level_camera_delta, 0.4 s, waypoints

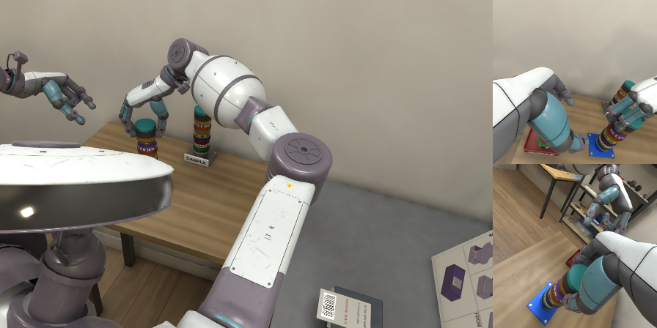R -219 601 889, 0 100 0, -100 0 -2, 49, tips 21 22 153, 30 91 155, 6 91 154. L -387 561 898, 71 71 -3, 1 -4 -100, 44, tips 22 -14 153, 21 -102 155, 8 -54 92. Camera 792, 7 61 79, 99 -12 0

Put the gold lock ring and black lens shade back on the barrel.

R501508500498500501485t502524495i499483497m500492498 L500500500500500500501t500500500i500500500m500500500
